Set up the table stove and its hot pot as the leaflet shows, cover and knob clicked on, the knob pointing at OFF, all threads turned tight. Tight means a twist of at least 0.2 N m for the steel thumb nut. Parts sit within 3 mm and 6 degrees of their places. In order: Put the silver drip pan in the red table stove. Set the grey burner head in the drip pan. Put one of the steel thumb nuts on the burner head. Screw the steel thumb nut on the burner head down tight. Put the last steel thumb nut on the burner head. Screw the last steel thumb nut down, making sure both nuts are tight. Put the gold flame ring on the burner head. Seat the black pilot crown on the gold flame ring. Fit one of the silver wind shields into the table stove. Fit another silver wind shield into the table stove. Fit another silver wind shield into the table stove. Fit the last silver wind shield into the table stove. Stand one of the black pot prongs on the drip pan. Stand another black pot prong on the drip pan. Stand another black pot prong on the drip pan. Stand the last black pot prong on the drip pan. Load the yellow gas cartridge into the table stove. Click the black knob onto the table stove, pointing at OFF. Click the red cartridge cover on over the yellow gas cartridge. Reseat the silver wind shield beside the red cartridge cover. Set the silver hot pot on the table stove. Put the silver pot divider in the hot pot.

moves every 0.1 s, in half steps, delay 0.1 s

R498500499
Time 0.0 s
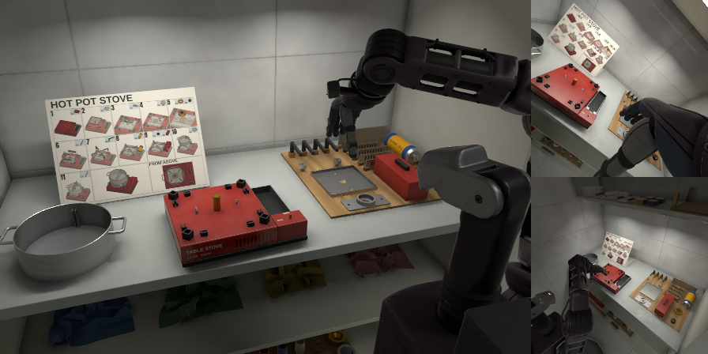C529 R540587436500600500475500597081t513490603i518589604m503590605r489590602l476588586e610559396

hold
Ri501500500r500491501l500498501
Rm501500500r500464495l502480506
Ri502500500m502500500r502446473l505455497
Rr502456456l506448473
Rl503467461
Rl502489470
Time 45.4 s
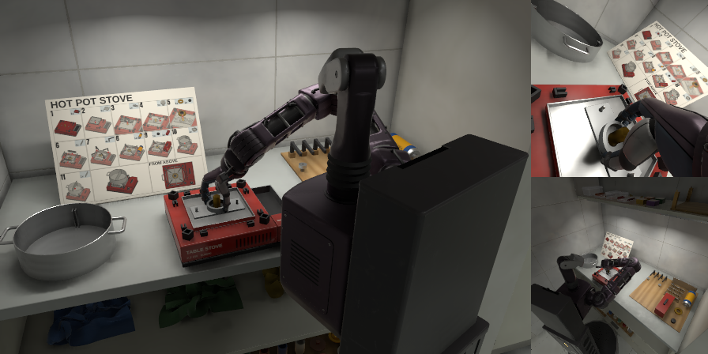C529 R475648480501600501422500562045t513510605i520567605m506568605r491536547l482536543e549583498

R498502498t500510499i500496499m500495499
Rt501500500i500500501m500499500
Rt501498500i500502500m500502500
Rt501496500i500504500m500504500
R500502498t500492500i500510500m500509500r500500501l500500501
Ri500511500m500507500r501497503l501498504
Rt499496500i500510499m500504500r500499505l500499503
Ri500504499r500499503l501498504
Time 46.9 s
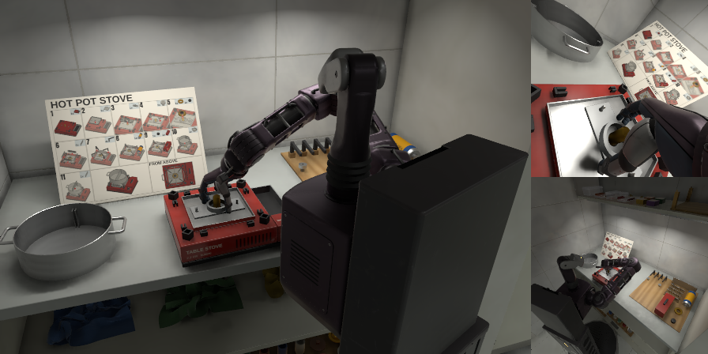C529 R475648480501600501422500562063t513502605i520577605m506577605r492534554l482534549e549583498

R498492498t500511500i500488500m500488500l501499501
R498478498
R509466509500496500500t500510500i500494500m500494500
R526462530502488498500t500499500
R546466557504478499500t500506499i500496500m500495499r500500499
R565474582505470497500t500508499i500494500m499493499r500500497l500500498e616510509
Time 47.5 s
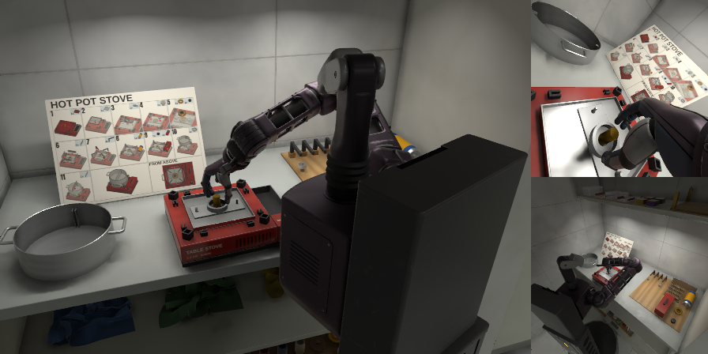C529 R478641484501600502418500557045t513511605i520568605m506568606r492534556l482533550e560581499

R578482598505464497500t500502500i500499500m500498500r500501500l500500501e629524505
R580488601507462497500t500499500i500501500r500500501l500500501e620532497
R580496601508462497500
R580502601509462495500m500501500
R580508603508460497500
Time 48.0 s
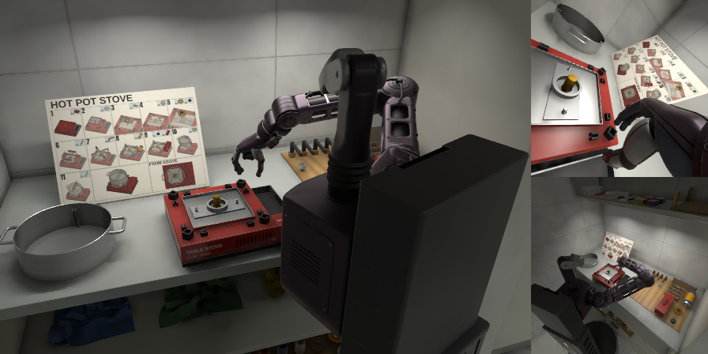C529 R498638510502600508404500529038t513514604i520565605m506565605r492534556l482533550e588590498

R582514603508460497500
R580520601510462498500
R580526601510462499500e523534497
R578530598510462499500e508526501
R575532592510464499500e493524507
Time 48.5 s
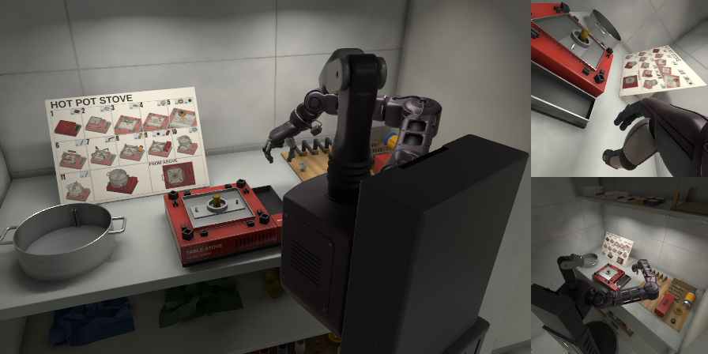C529 R520643537499599515400500495038t513514604i520565605m505565605r492534556l482533550e597600497

R563532580508468499500e480522509
R551528564506474501500
R537520548506480501500
R524512530504488499500
R514506516502494498500
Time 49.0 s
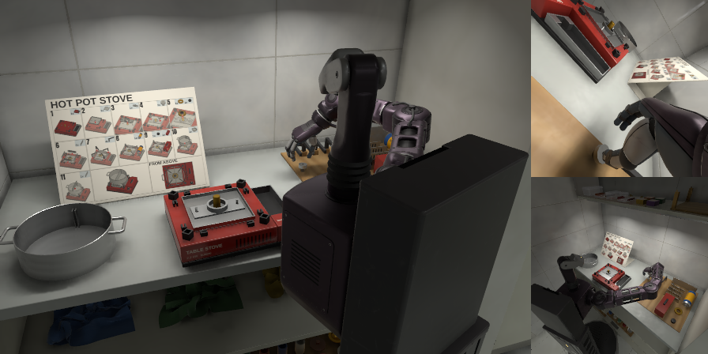C529 R534650555494598519404499472038t513514604i520565605m505565605r492534556l482533550e592605500

hold
R500500498
hold
hold
hold
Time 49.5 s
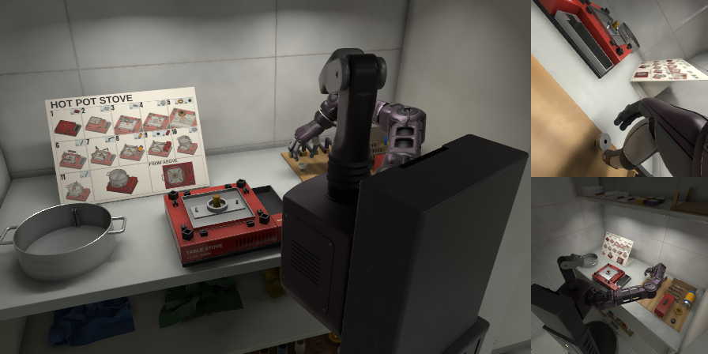C529 R535651556494598519405500470038t513514604i520565605m505565605r492534556l482533550e591605500

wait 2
R500508500502500500500
R500518502
R500528502
R498532502
R498526500
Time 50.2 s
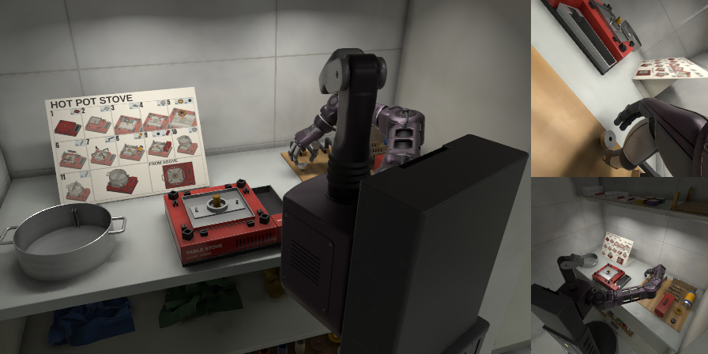C529 R535657557494598520405500470038t513514604i520565605m505565605r492534556l482533550e590607500

R500516498
R500506498
hold
hold
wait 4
Rt500510500i500490500m500490500
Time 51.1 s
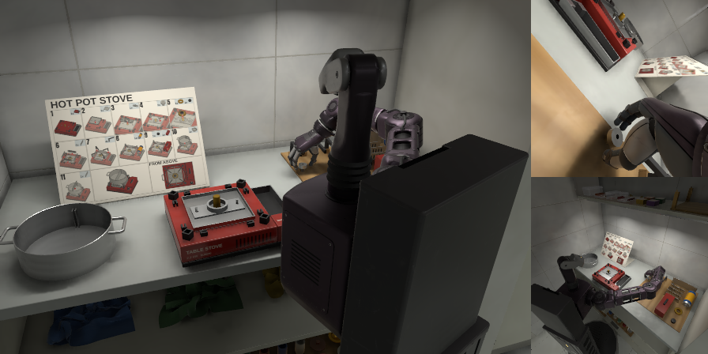C529 R535659557494598520405500470038t513514604i520565605m505565605r492534556l482533550e590608501

Rt501510499i500495500m500495499r500500499l500500499
Rt500503500m500496500r500501500l500500499
Rt500503500i500496500m500496500r500501500l501500500
hold
Rr500499500l500500501
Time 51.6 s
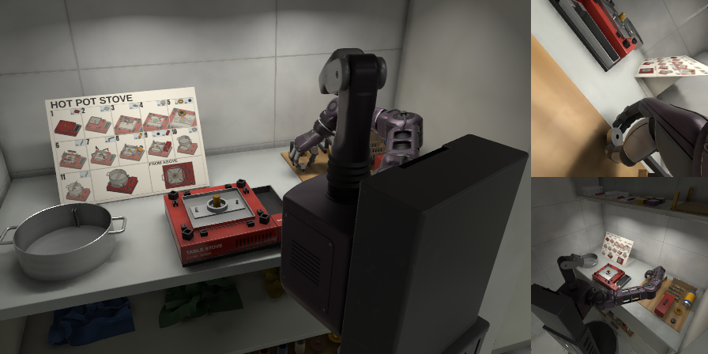C529 R535659557494598520405500470023t513521604i520557605m505557605r492534555l483533550e590608501

Rt501511497i499495498m500495497r500499499l500500499
Rt503526490i498488496m499488495r500500497l500500498
Rt504534484i498484494m499484492
Rt503532485m499485493l501500498
Ri498482493m500484493r500500498l501500498
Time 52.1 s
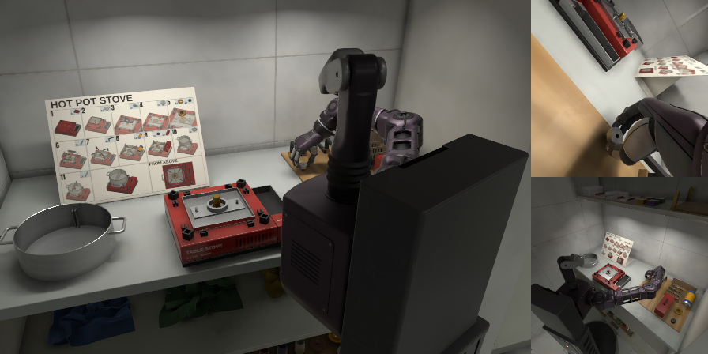C529 R535659557494598520405500470018t513525603i520556605m505555604r492534553l482533548e590608501

Rt503528487i498483494m500486494r500500498
Rt503525490i498486495m499487495r500500498l500500498
Rt502520493i497489497m499490496r500500498l500500498
Rt502515496i497492498m499492498r500500498
Rt501511497i498493498m500494498r500500498l500500498
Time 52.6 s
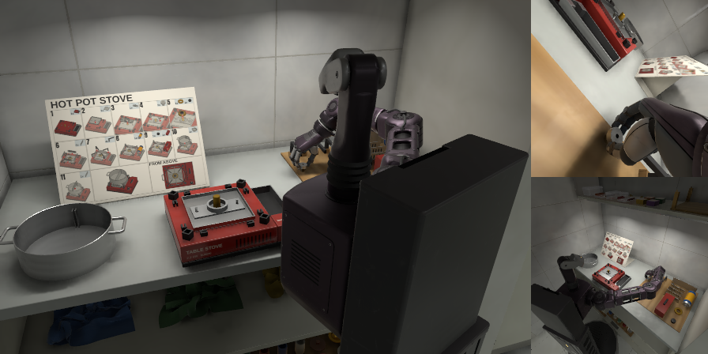C529 R535659557494598520405500470019t513524604i520556605m505555605r492534550l483533545e590608501

R499490496t501508498i499495499m500496499r500501498
R499472496t500507498i500496499m500497499l500501499
R489454480502492500500t501509498i500495499m500496499
R469444451502478500500t501512497i499493498m500495498r499501499e511472494
R451442422500464498500t501515496i499492498m500493498l500501499
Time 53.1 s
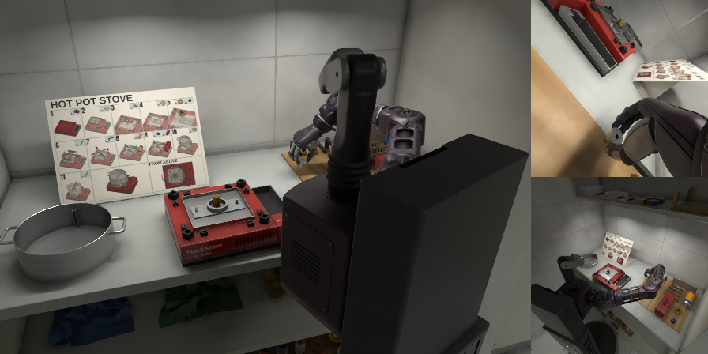C529 R532651553492598520407500464020t513523604i520556605m505555605r492535548l482534544e591605500

R438444402498456498500
R431450391498450500500t501515496i499491498m500492498r500501499
R428458388500450500500t501514496e483482504
R428466386500448500500t501512497i499492498m500493498e473480506
R426474384498448500500t501510498i499494499m500495498e458480510
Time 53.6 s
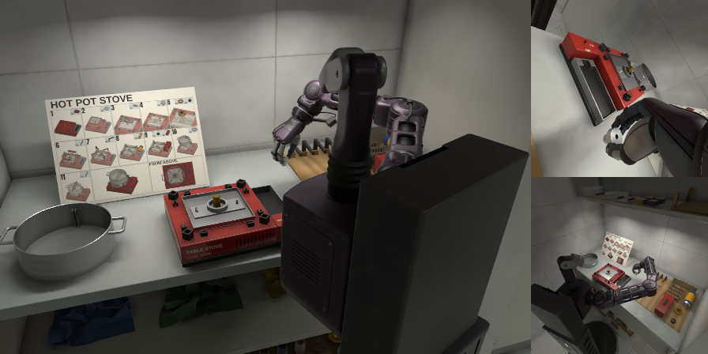C529 R516640529486598517427501432019t513523604i520555605m506555606r491536547l482535543e590601500

R424482384498448500500t501507498i499496499m500497498e450484511
R424488384498448500500t500506499i499497499r500500501l500500501e440486511
R428496386498448500500t500504499i499498499m500498499r500499502l500500502e432488510
R433502393498452500500r500499503l500499502
R439506406498458502500t501508498i499496499
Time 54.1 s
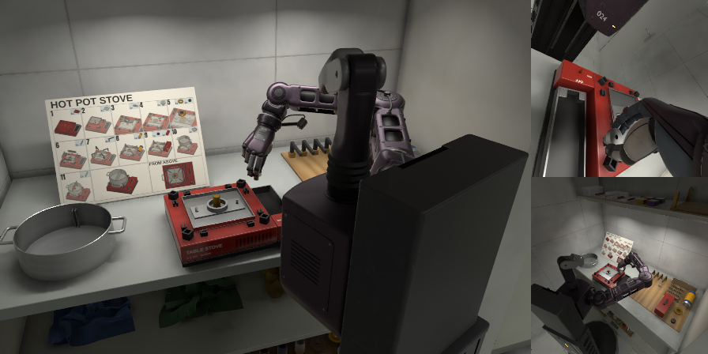C529 R497637500481598509465502406021t513522605i520555605m506555605r492535548l482535544e576596502

R451508424498466502500t501512497i499495499m499496499r499500500
R466506444500474500500t501514496i499493498m499494498r500501498l500501499
R477504462500484500500t501514496
R487502480500492500500t501513497i499492498e482498499
R495500491t501512497i499493498r500500499l501500499e492494499
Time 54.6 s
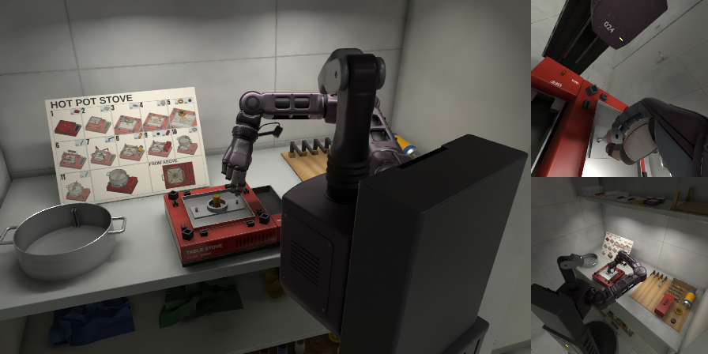C529 R487639484480598503489501401019t513523604i520556605m505555605r492536548l481535544e561596503

hold
Rt501511497m500495498
Rt501510497i499494498
Rt501509498i499494499m500496499
Ri499495499
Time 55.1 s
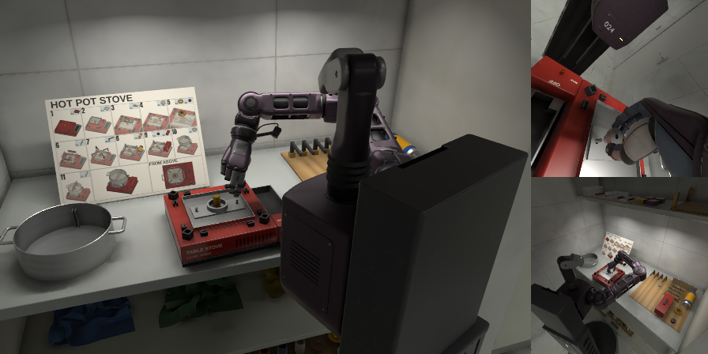C529 R487639484480598503489501401020t513523604i520555605m505555605r492536547l482535543e561595503

Rt501511497i499494498m500495498
Rt501510497i499494498m500496498
Rt500508498i500495499
Rt500510498
Rt501514496i499492498m500494498
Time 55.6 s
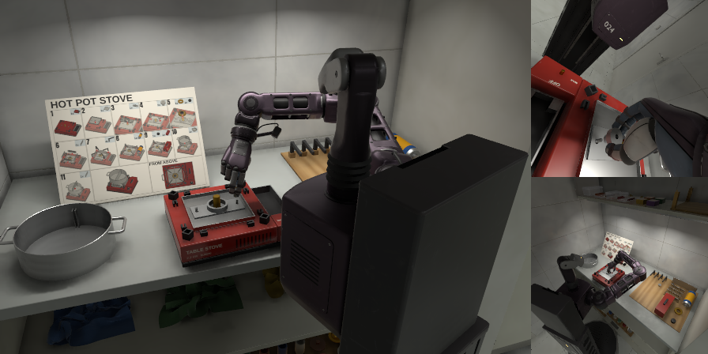C529 R487639484480598503489501401020t513523604i520556605m505555605r492536547l482535543e561595503

R500502498t501515496
R500506498498500500500t501513496i499493498
R500508498496500497500t501511497m500495498
R500508500496500497500t501510498i499494499m500496499
R498506500t501509498
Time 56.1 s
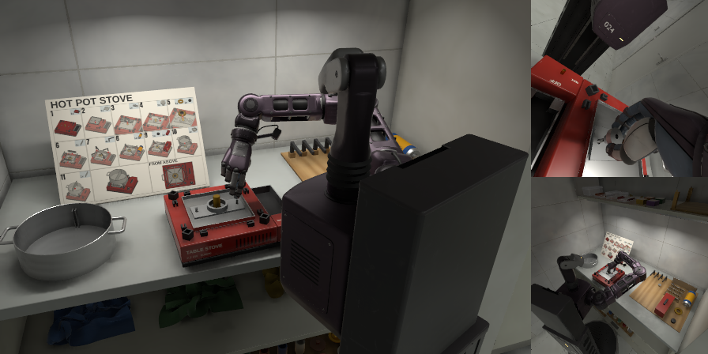C529 R487641485481598501489499401020t513523604i520555606m505555605r492536547l482535543e561597503

Ri499495499
R501500496t501507498m500497499
Rt500505499i499496499r500500501l500500501
Rt500504499i499497499m500498500
Rt500503499i500498499m500499499r500499503l500499502
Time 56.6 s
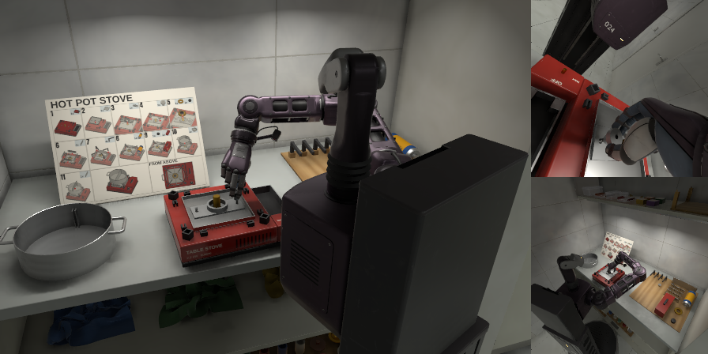C529 R487641485481598501489499401021t513522604i520555606m505555605r492536548l482535543e561597503

Rr500499503l500499503
Rt500505499
Rt501510498i499495499m500497499
Rt502516496i499492498m500493498r500500499l501500499
Rt502522493i498488497m500490497r500501498l501501498
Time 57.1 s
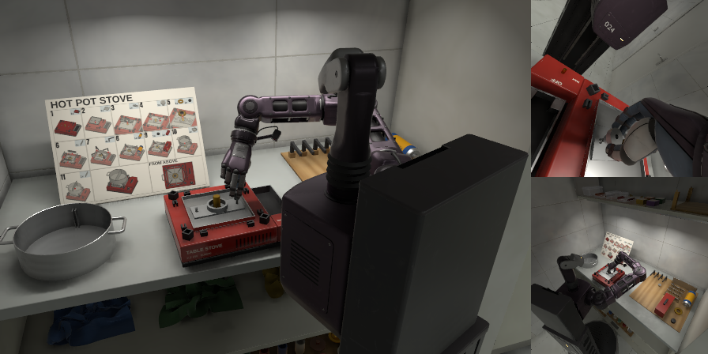C529 R487641485481598501489499401020t513523604i520556605m505555605r492535551l482534546e561597503

Rt502520493
R498502498t501516495i498491497m500493497r500500498l500501498
R498508498t501512497i499493498m500495498r500501498
R500512498502500498500t501508498i499494498m500496499
R501514496t501506499i500496499m500498500
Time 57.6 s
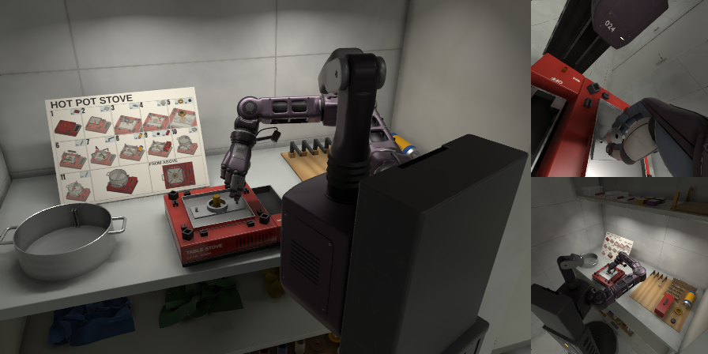C529 R487643485481598501489499401019t513523604i520555606m505555605r492536548l482535543e560598503

R499510496t501505499
Rt500504499i499497499m500499499r500499502l500499501
Rt500504499i499498499l500499502
Rt500503500r500499503l500499503
Rt501507499i500497500m500498500
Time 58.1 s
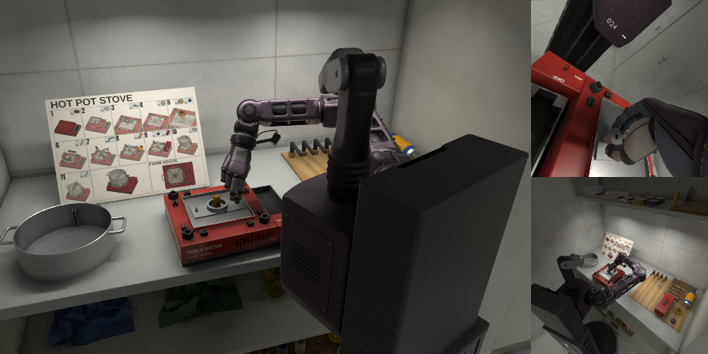C529 R487644484482598502489500401021t513522605i519555605m505555605r492535550l482534545e560598503

R500500498500520498500t502513497i500495499m500496499
R500500498500560498500t502518494i499492498m500493498r500500499l500501499e545484498
R501500496500588500500t502514496i499493498m500495498r500500498l501501498
R501500496502598500500t502509498i499495499m500496499e562460489
R499500496500596500500t502507498i499496499m500497499r500500498l500501498
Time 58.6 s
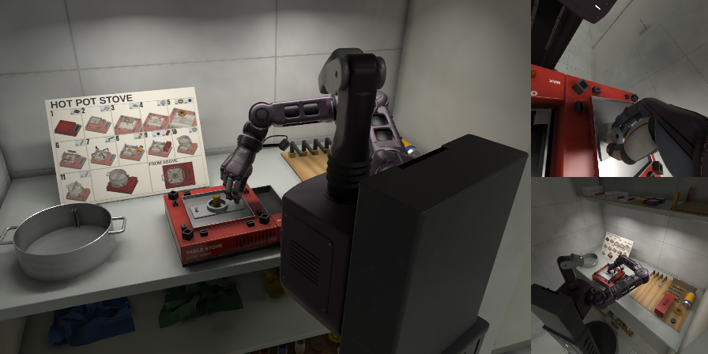C529 R487644485486598511440501420019t512523604i520555605m506555605r492535549l482535545e570593502

R499500496500590502500t503506498l500500499
R499500496500584502500t503506499i499496499m500498499e510428475
R499500496500578500500r500500501l500499501e495442479
R499500496500576500500t502511498i499494499m499496499e491480493
R498500498500580500500t503513496i499493498m499494498r499501500l500501500
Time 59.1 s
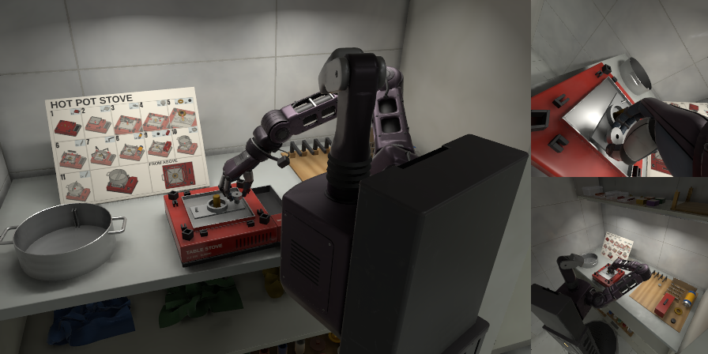C529 R487644484496598517403500475020t512523604i520556605m506555605r492535549l482534544e573581498

R498500498502590500500r499501499l500501499
R496500497502598498500t503509498i499494499m500495499r500501498
R496500497502600500500i499493498l500500499e417472486
R496500497502602500500t503510497i499492498e404452468
R496500497502602498500t503509498i499494499e394424440
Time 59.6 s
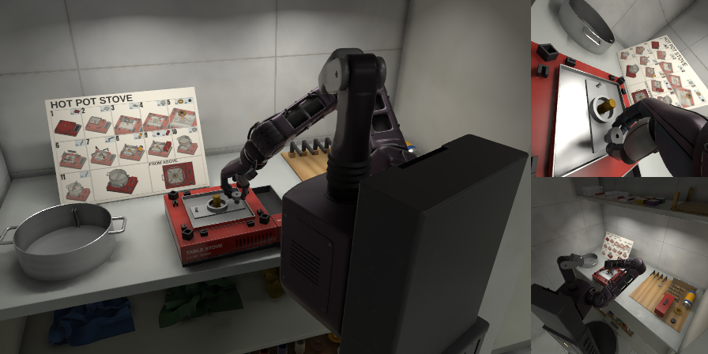C529 R487644484511599513421500562019t513523604i520556605m505555606r492536547l481535543e556574495

R498500500502600498500t502508498i499495499m500497499e390410409
R498498500502602498500t502507499e395422402
R500498502502604498500t502506499i500496499r500500501e410462424
R500500502500602498500t502505499m500498499l501499501e422486440
R500500500500602498500t502505499r500499502l501499502e428494443
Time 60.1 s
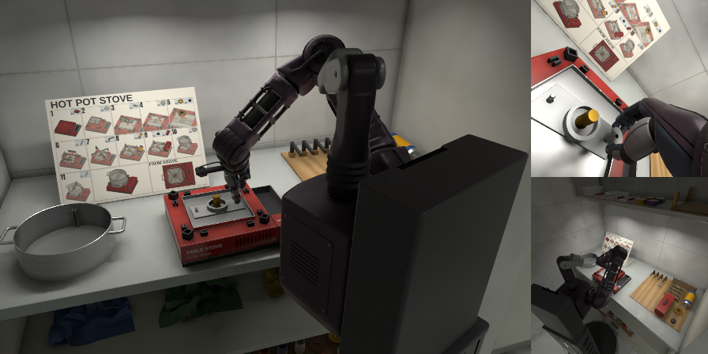C529 R487644484518598499500501600020t513523605i520556606m505555605r492536548l482535543e532560475

R500498500502600498500t501504499i499497499m501500500r500499502e436504452
R500498500502586500500r500499502l500500502e452510467
R500498498500548500500t501506499m500499500
R500498498t502508498i499496499m500497499
Rt502510498i499494499m500496499r500500499l500500499
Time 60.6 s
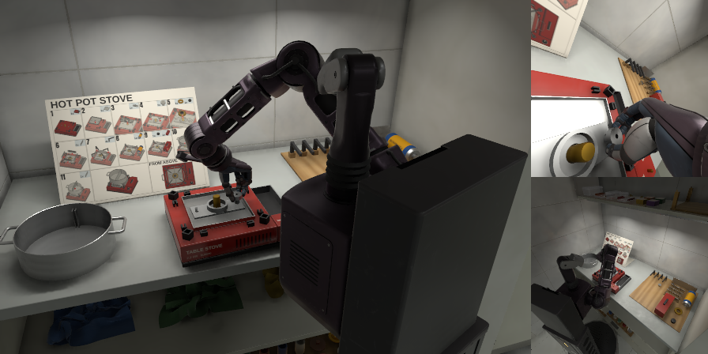C529 R487644484515598490555500584021t513523605i520556605m505556606r492535550l482534546e523561468

Rt502509498r499501498
Rt501506499i500496499m500498499r500500499
Rt500501500i500499500m499500500r500500501l500500501
Rt500498500i500502500m500502500
Rt500496500i500504500m500504500
Rt500493500i500507500m500508500r500500501l500500501
Rt500495500m500506500r500499502l501499502
Ri500503500r500498503l501499502
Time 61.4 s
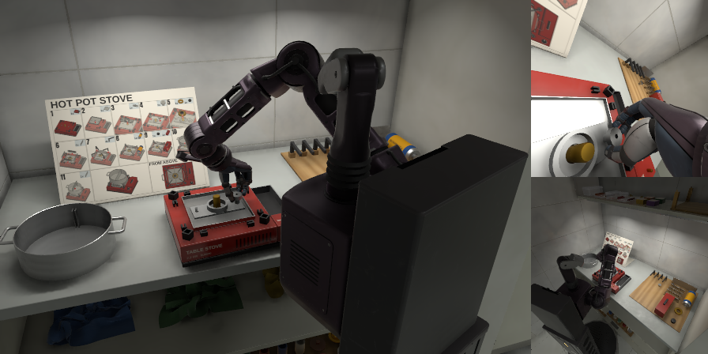C529 R487644484515598490555500584028t512519605i520560606m505559606r492535550l482534546e522561468

Rl501499502
Rr500500502
Rr500500502l500500502
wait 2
R500500498502484500500
R500500498502442502500
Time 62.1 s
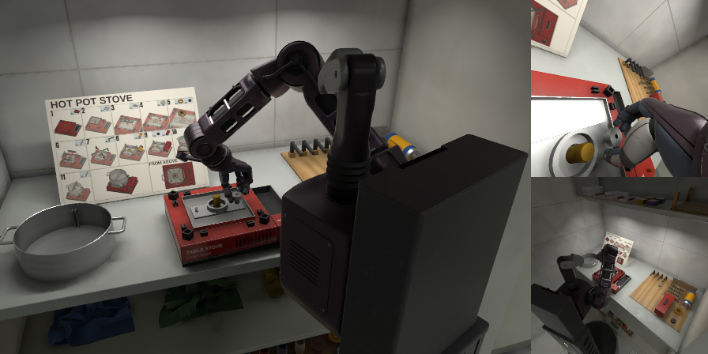C529 R487644484515598490554500584035t512516605i520563606m505563606r492533555l482533550e523561468

R501500496501404504500e552476520
R501500494499386506500e574486543
R501498494499386506500e588500559
R501498496499388506500e599518571
R501500496497386506500e616548592
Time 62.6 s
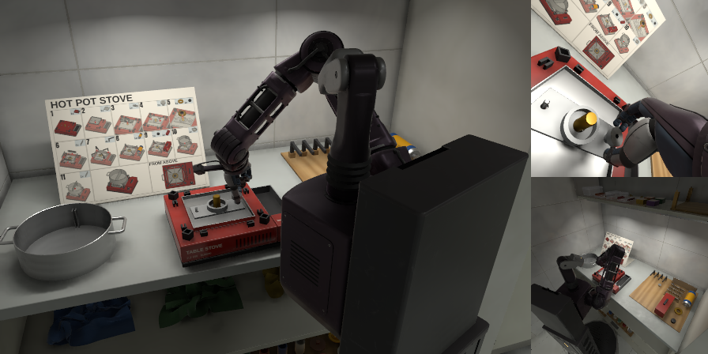C529 R487644484514599504470500595035t512516605i520563606m505563606r492533555l482533550e541559479

R503500496495386505500e627578598
R502500500495390505500
R502500500495394503500e606572552
R502500498494400501500
R500500500494410501500
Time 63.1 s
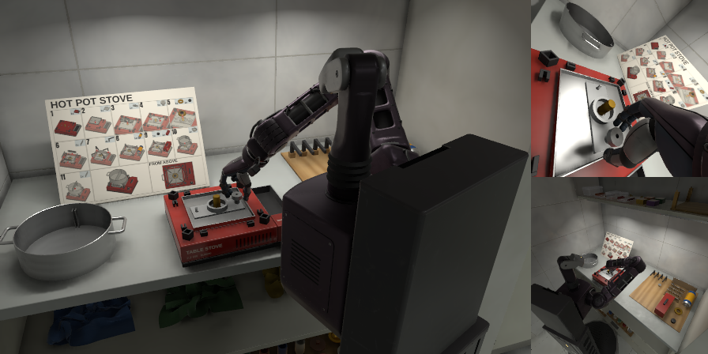C529 R487644484504599509407501536035t512516605i520563606m505563606r492533555l482533550e565573495

R498500502494418501500e535554521
R498500502494420501500e524588532
R499500504494412499500
R500500502496404499500
R498500498496396497500
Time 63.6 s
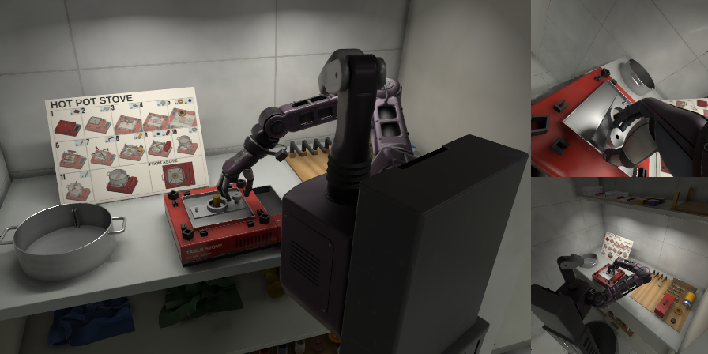C529 R487644485499600505408501460035t512516605i520563606m505563606r492533555l482533550e573589501

R498500498497392495500
R498500498497400495500e423522503
R498500498496416497500e426496495
R499500496499426496500e426458483
R498498498501446496500e439434475
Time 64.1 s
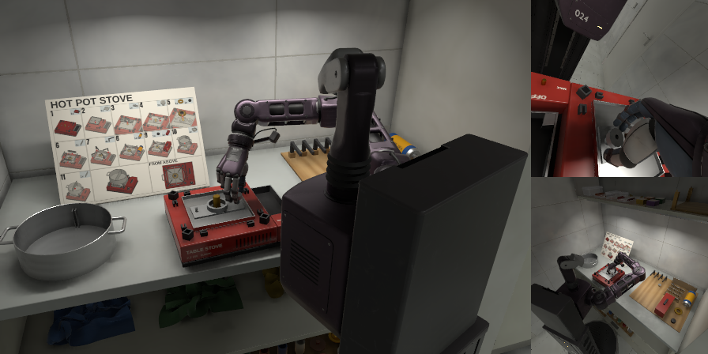C529 R487644484499600499478499403035t512516605i520563606m505563606r492533555l482533550e553595502

R498498498502472498500
hold
hold
hold
Rt500506500i500493500m500494500
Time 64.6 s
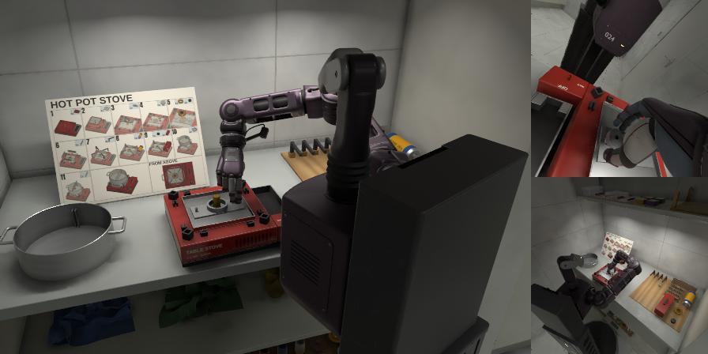C529 R487644485500600500496500400035t512516605i520563606m505563606r492533555l482533550e549590500

hold
R500498498t500506500i500493500m500494500
Rt500502499i500498499m500498499
Rt501510497i499495498m500496498r500501499l500500499
Rt502517495i499492497m500493497r500500498l500500498
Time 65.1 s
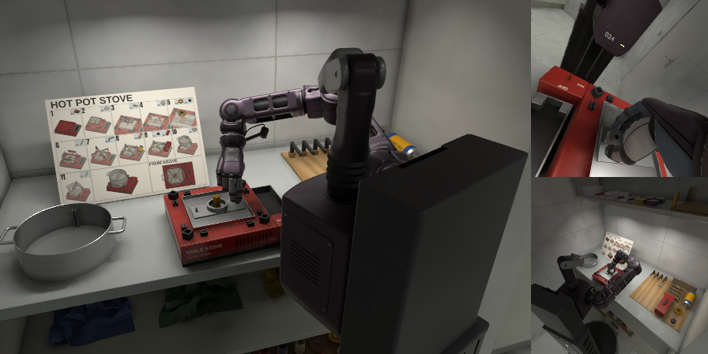C529 R487644485500600500496500400021t513522604i520555605m505556605r492534554l482533549e549590500

Rr500500497
Rt502523492i498488497m499489496l501500498
Rt502524491i498488496r500500498l501501498
Ri498488496m499488495r500500498
R498498498500524500500t502522492m500490496r500500498l500500498
R498498498500566500500t501519494i499491497m500491497r500500498l500500498e554484504
R500498498502600500500t501517495i499492498m500493497r500500498e586486507
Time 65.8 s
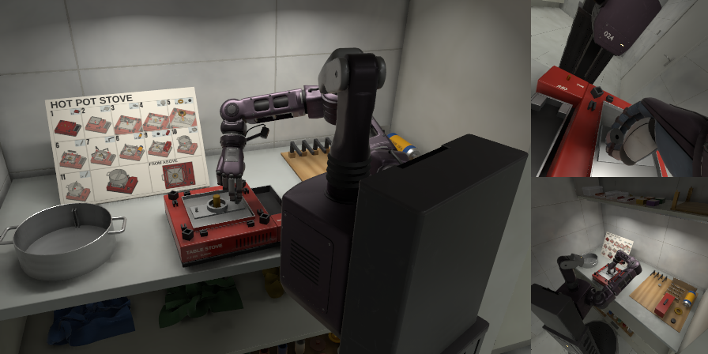C529 R487644485500600500491500400018t513523604i520553605m505555605r492533551l483534546e550590500

R500498498502612500500t500514496i499493498m500494498r500501498l500500498e590494505
R498498498500614500500t501512497i499495499m500494498l500501498
R498500498500614502500t501508498i499496499m500495499
R498500498500598502500t501507499m500496499r499501499e528414464
R498498498500572502500t501506499i499497499
